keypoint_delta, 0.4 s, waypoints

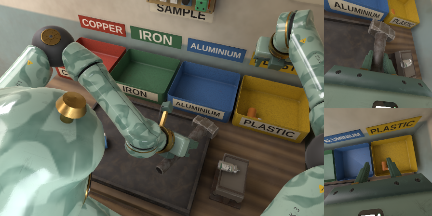R 320 465 564, 16 86 49, 96 -1 -29, 49. L 82 610 382, 60 70 38, 73 -30 -61, 28. Base. Camera 711, 0 76 65, 100 0 0

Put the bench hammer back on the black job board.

R500499500500501500500501500 L517532480444500577479478536 B500500500
